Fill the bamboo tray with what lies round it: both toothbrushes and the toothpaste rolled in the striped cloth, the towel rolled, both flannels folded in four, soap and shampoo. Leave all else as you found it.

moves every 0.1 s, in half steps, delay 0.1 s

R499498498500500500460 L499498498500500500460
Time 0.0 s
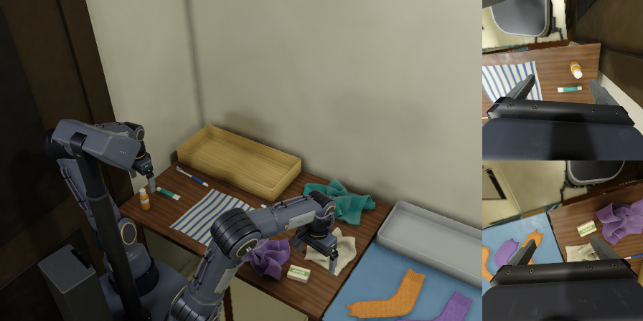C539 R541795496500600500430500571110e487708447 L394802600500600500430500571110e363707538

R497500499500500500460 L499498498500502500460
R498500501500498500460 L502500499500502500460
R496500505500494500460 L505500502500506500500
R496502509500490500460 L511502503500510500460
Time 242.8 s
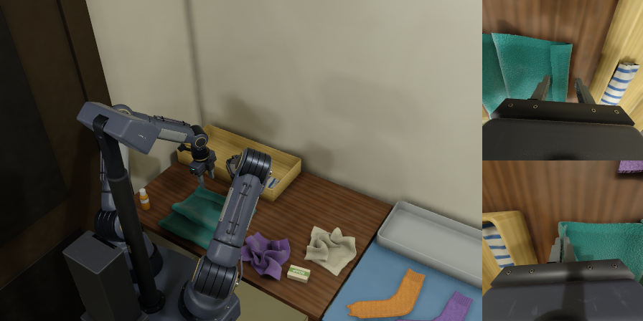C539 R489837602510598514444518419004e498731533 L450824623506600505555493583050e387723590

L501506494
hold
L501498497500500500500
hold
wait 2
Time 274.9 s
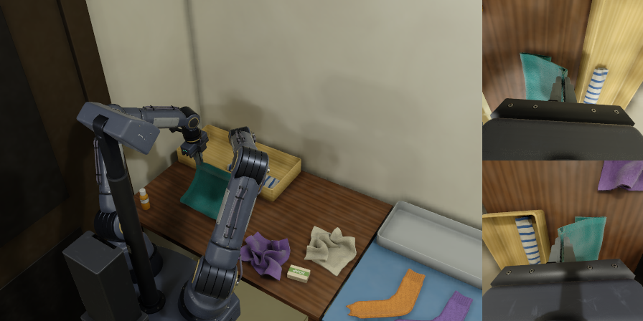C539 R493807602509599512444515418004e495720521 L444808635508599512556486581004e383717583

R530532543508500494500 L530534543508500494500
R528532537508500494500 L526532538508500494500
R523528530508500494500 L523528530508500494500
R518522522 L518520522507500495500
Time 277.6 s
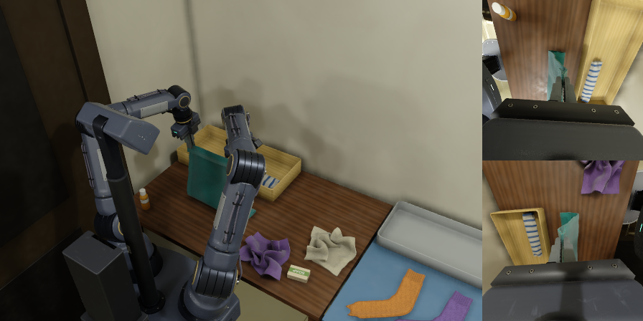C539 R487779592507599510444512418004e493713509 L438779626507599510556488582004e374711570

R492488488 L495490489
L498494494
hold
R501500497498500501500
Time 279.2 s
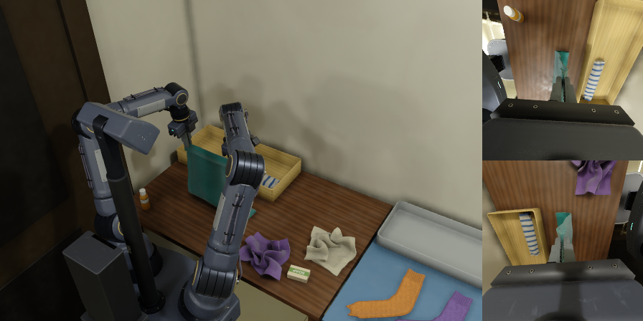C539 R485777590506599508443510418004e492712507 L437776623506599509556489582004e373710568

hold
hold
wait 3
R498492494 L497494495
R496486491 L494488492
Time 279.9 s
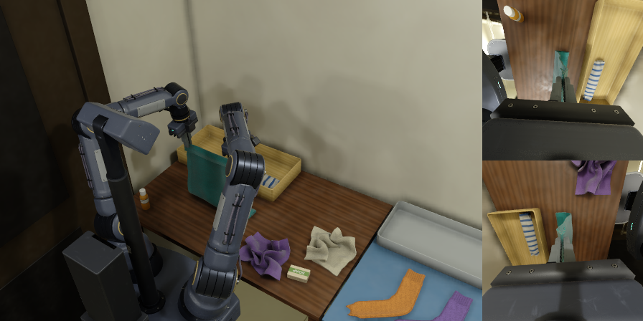C539 R485776590506599508443510418004e492712507 L437776623506599509556489582004e373710568

R491478487 L490478485
R487472482 L488472479
R483468475 L486466476
R483466473 L482466474
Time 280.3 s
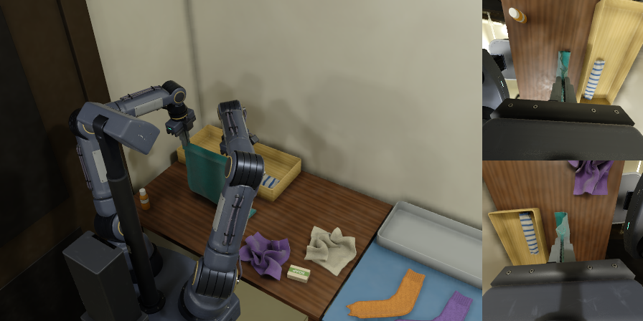C539 R484773588506599508443510418004e492711505 L435773621506599509556489582004e371709566

R482468471 L481466472
R482470471 L481470472
R477474467 L478474469498500501500
R474476462 L475478464
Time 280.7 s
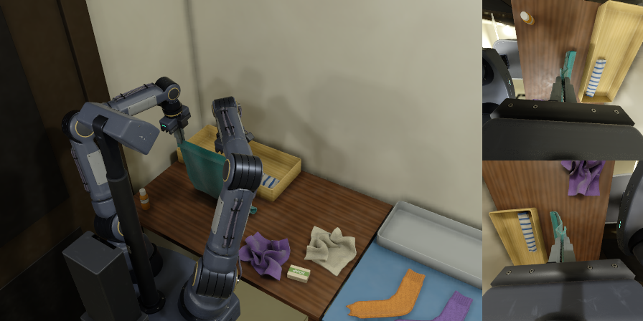C539 R480766582506599508443510418004e491709500 L431766616506599509556489582004e367708560

R470478457498500501500 L472478456499500503500
R469478451 L469478451498500504500
R466480448497500502500 L466478448
R467482450 L466480448497502502500
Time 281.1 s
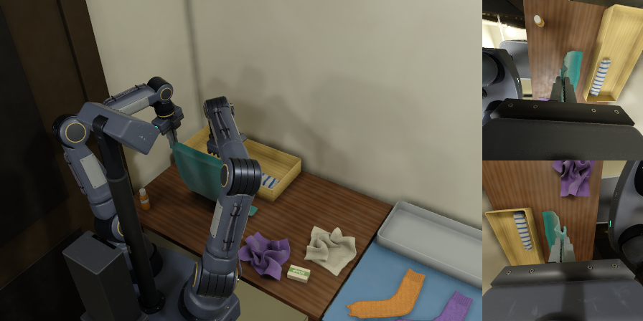C539 R474762574506600508444510418004e490707493 L426762608505600508556490582004e362707553

R468484454497500502500 L468482454497500502500
R472484459 L472486459497500502500
R481490469497500502500 L479490470
R487492477 L487492477
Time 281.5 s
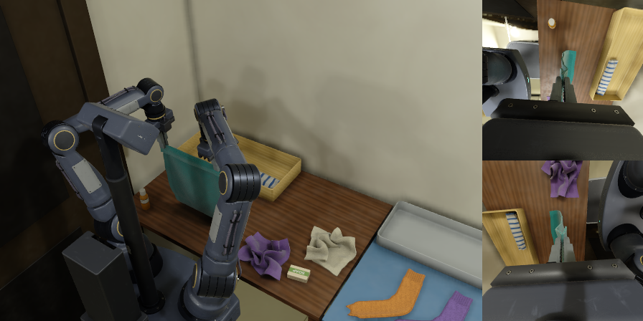C539 R468758565504600507443508418004e489706487 L419758598504600507557492582004e356708545

R492496488 L494496487498500501500
hold
hold
R501500497 L499498498
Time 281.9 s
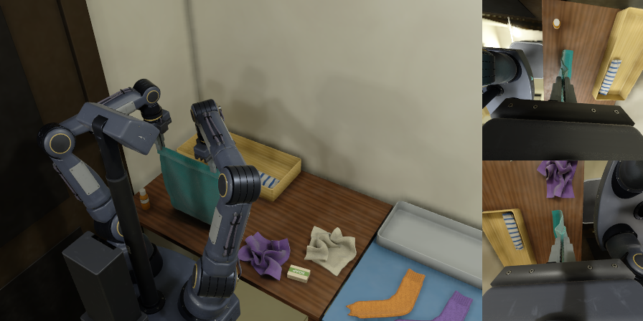C539 R466757562504600506443507418004e489706485 L417758595504600506557493582004e355708543

hold
L499498498
hold
hold
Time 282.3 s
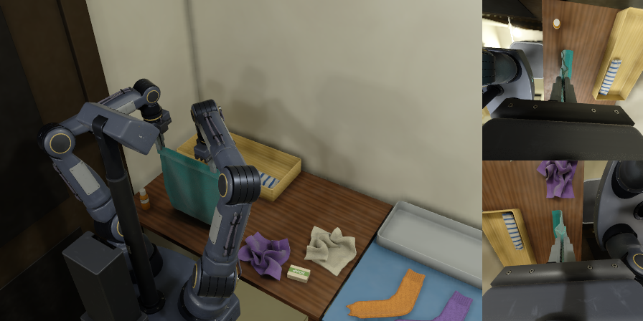C539 R466758562504600506443507418004e489706485 L417758596503600506557493582004e355708543

hold
hold
hold
hold
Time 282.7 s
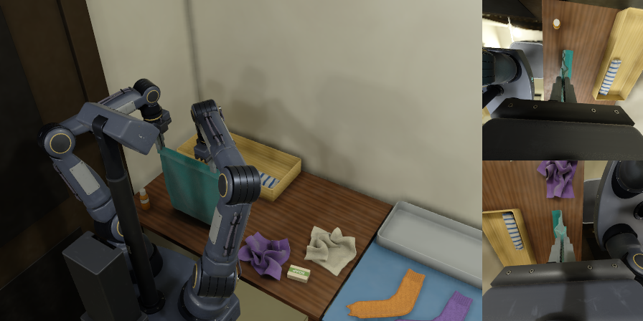C539 R466758562504600506443507418004e489706485 L417758596503600506557493582004e355708543

hold
hold
hold
hold
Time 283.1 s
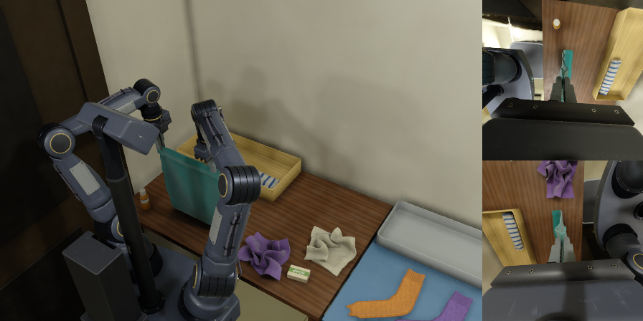C539 R466758562504600506443507418004e489706485 L417758596503600506557493582004e355708543

hold
hold
hold
hold
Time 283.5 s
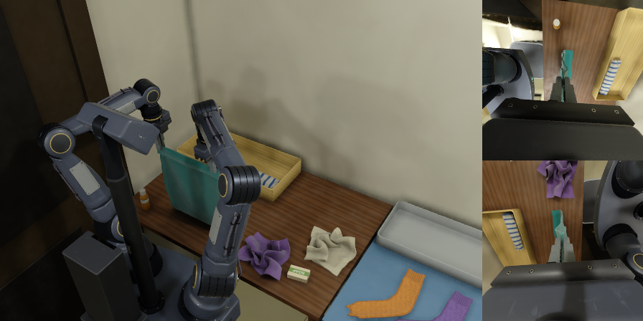C539 R466758562504600506443507418004e489706485 L417758596503600506557493582004e355708543

R495496489 L495496489
R489494481 L489494481498500501500
R481488469498500501500 L481488469
R477486463497500502500 L475486464497500502500
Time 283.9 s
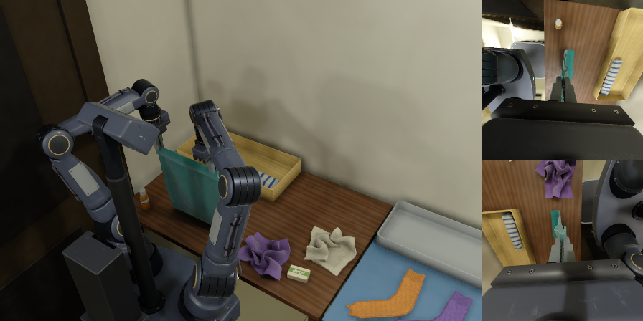C539 R465757560504600506443507418004e489705484 L416757593503600505557494582004e354708542

R472486459497500502500 L472484459
R472484459497500502500 L472482459496500501500
R478484464 L479484466
R486486476 L487486477497500502500
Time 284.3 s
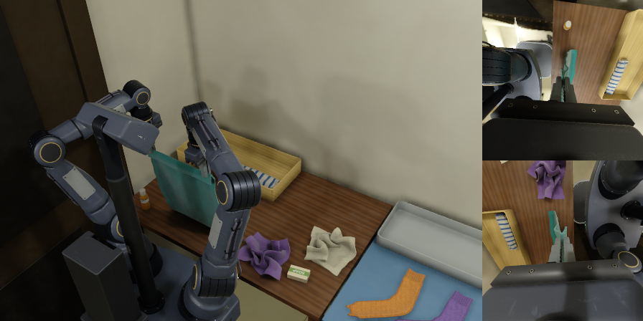C539 R459754552503600504443505418004e489705479 L410754586503600504557495582004e350710536

R498488494498500501500 L498488494
R511490512 L508488512500500500500
R522490528500500500500 L519490528
R525490536503500498500 L526490538502500499500
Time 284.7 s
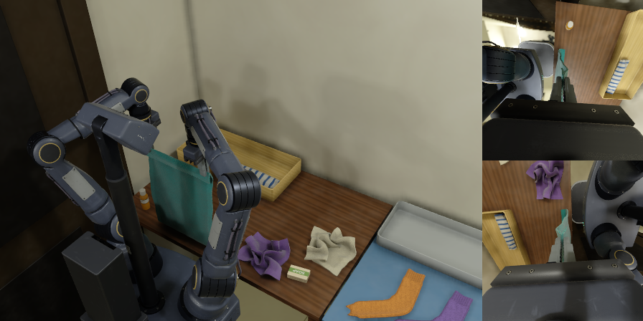C539 R460752552502600503443504418004e489705479 L411751586503600503557496582004e349710536

R528490541 L530490543503498498500
R530492540503500498500 L528492541
R523494530 L523494530503500498500
R516496520 L516496520
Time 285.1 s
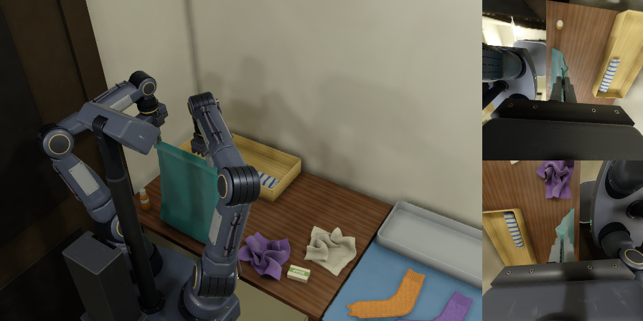C539 R465750561504600505443506418004e489705484 L417750595504600504556494583004e354708543

R508498509 L507496507
L501498502
hold
hold
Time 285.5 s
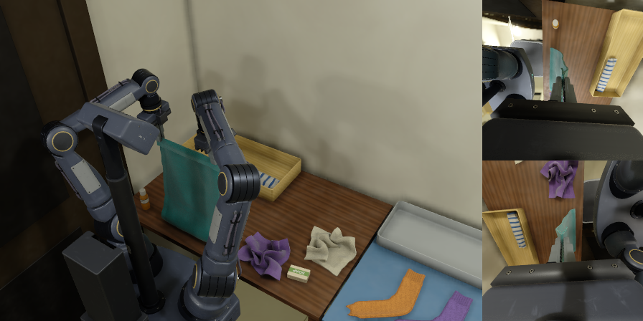C539 R467750563504600506443507418004e489706487 L418749597504600505556493582004e356708545

hold
hold
R499498496
hold
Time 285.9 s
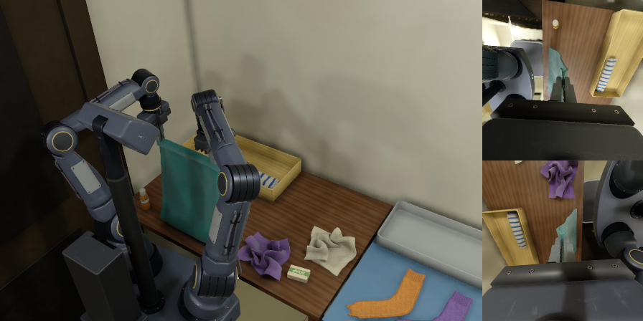C539 R467750563504600506443507418004e489706487 L418749597504600505556493582004e356708545

hold
hold
hold
hold
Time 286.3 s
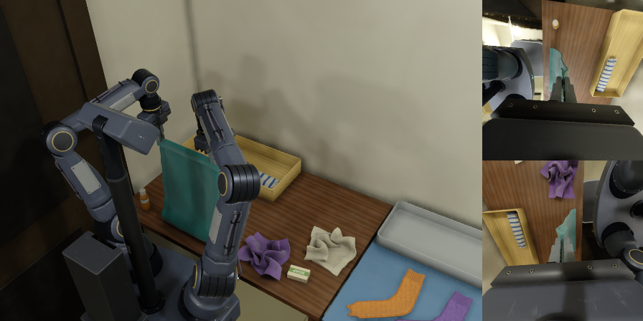C539 R467750563504600506443507418004e489706487 L418749597504600505556493582004e356708545

hold
hold
hold
hold
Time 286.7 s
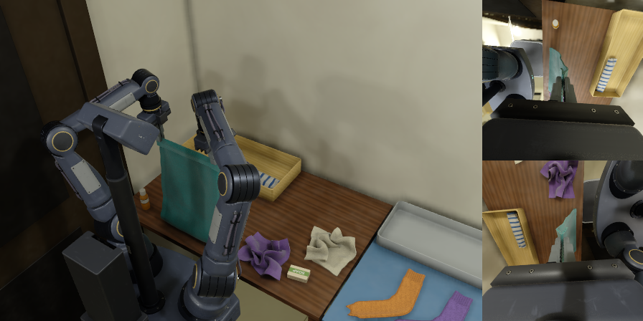C539 R467750563504600506443507418004e489706487 L418749597504600505556493582004e356708545

hold
hold
hold
hold
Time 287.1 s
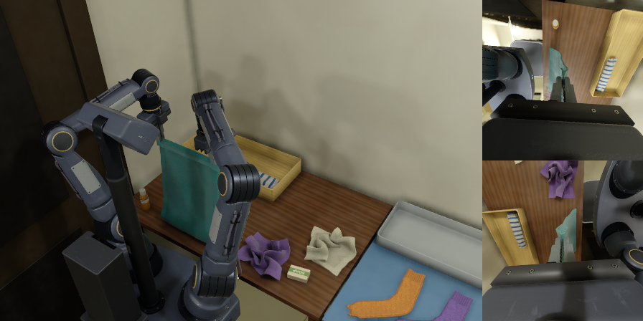C539 R467750563504600506443507418004e489706487 L418749597504600505556493582004e356708545

hold
hold
R499500498 L501500497
R502510503502500499500 L504508502
R506520508 L507520507
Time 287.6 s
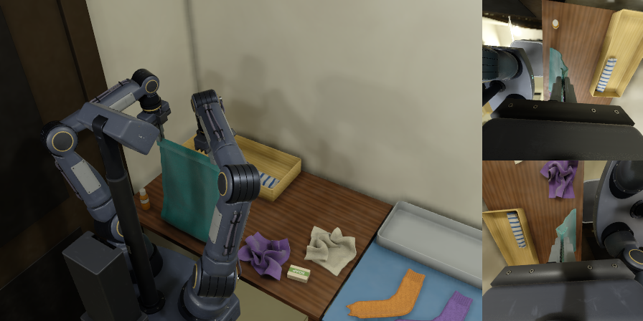C539 R467750563504600506443507418004e489706487 L418750597504600505556493582004e356708545

R514536517 L514536517503500501500
R520548525502500499500 L519548524
R522556531 L522556528502500499500
R523556533 L522558531502500499500
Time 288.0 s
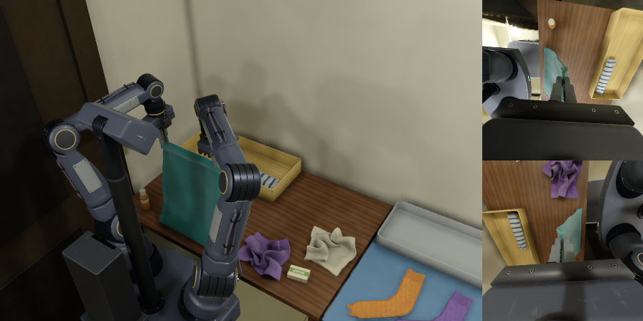C539 R469757567505600507444508418004e490706488 L421757600504600507557492582004e358708548

R526556533502500499500 L523556533503500498500
R526552533503500498500 L525552536
R528554537 L528552537
R530554543503500498500 L531554542503500498500
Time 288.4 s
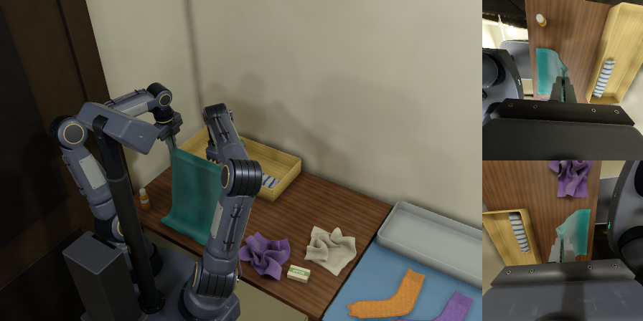C539 R475769574506600508444509418004e491707494 L426769608505600508556491582004e362707554

R534556545 L531556544
R532558546503500498500 L532558546503500498500
R534556545 L534556545503500498500
R534558545504500499500 L535556547503500498500
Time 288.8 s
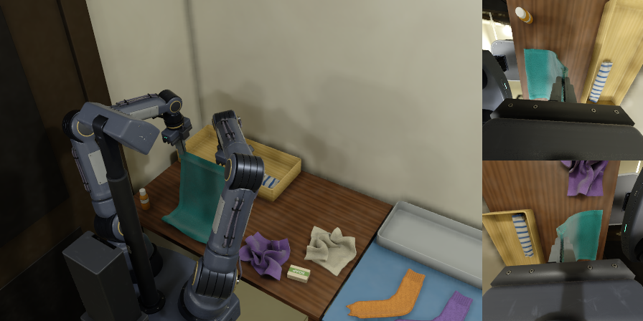C539 R481781584507599509444511418004e492710503 L432781617506599509556489582004e369709563

R535556547504500499500 L535556547503500498500
R531554544505500497500 L531554544505500497500
R532554543 L531554544505500497500
R534554545505500497500 L531554544505500497500
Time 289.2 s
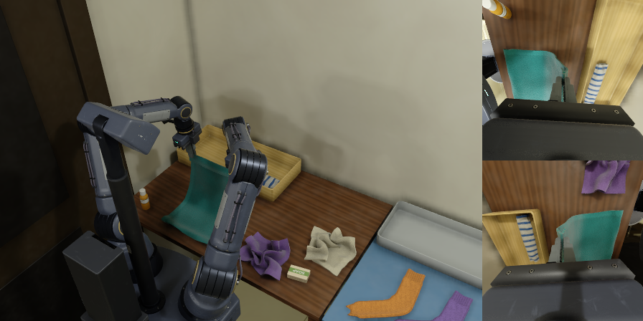C539 R488793594508599511444513418004e494715512 L440793628507599511556487582004e377712573

R535554547505500497500 L535554547505500497500
R535554547507500495500 L535554547507500495500
R531552544507500495500 L532552543507500495500
R529550538508500497500 L527550539507500495500
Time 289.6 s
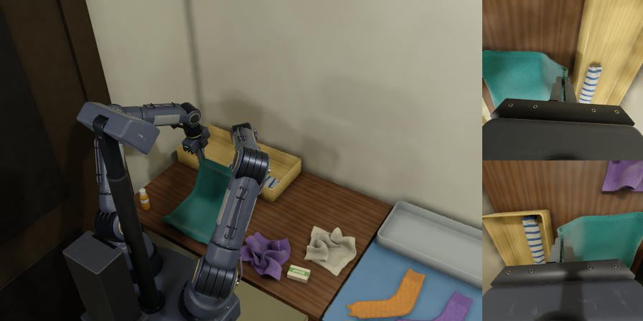C539 R495805604510599514444517419004e496721522 L447805638510599514556483581004e384718583

R524550532 L522550531
R519550524503500498500 L517550525503500498500
R509550513 L510550515
R505554507 L506552505
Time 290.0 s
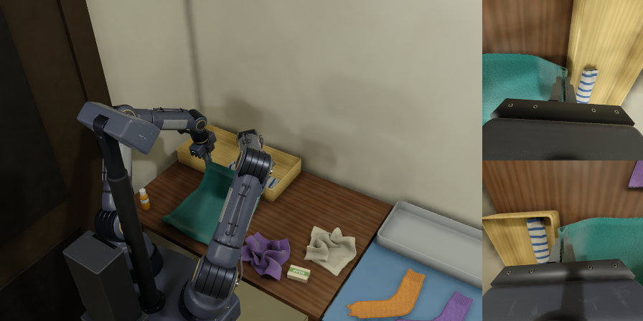C539 R500816611511598517444520419004e498727529 L451816645512598516556480581004e390723590

R504554502 L504552502e513524525
R504552502 L503550501e512524524
R503540501 L501542502e511520519
R500528500 L500530500e511514512
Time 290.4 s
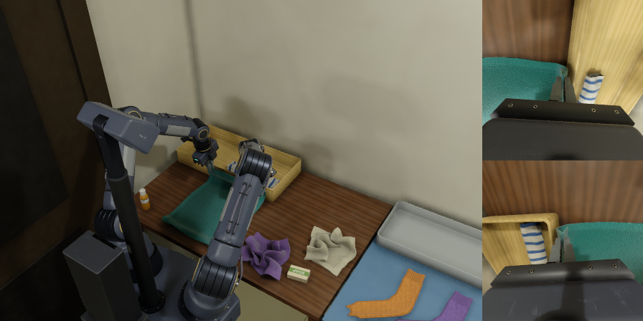C539 R501827613512598517445521419004e498732534 L452827646512598517556480581004e393728595

R501512497 L500512500503500501500e506508505
R501504497 L501502497
hold
hold
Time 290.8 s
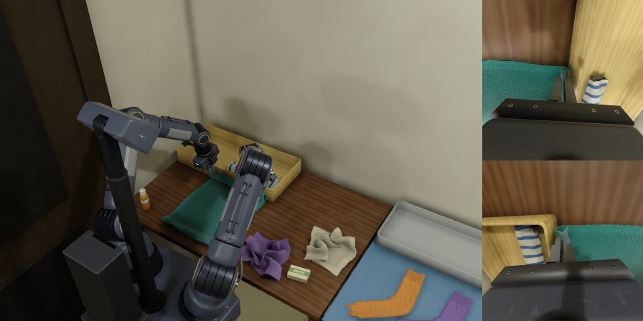C539 R501831613512598517445521419004e498734535 L453831647512598517556479580004e394730596

R499498498502500499500
hold
hold
hold
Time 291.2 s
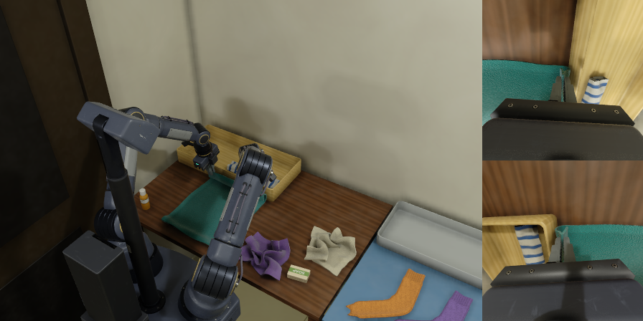C539 R501831613512598517445521419004e498733535 L453831647511598517556479580004e394730596

hold
R499498498500500500520 L499498498500500500520
L497500499
R497500499 L497500499499500498500
R497496499500500500520 L497496499499500498526
R496480498 L498480497
R495464496499500503500 L498464494498500501500
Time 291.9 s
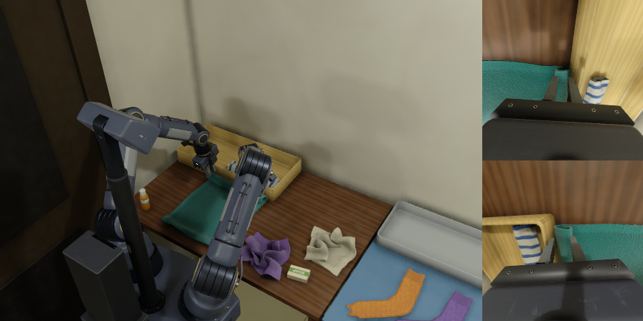C539 R501831613512598517445521419030e498733535 L452831647512598517555480581026e394730596

R493454490498500504500 L495454489497500502500
R493458486495500503500 L493456486495500503500
R489472481495500503500 L487472482495500503500
R483490475495500503500 L483488475495500503500
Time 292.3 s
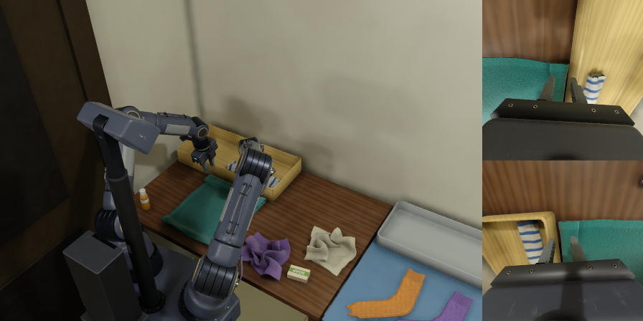C539 R500823612510598515444518419030e498730532 L451823645511598514556482581030e391727594

R476498465495500503500 L475498464495500503503
R468498454497500502500 L471498454497500502500
R461500444497500502500 L464500445497500502500
R459500438495500503500 L458500439495500503500
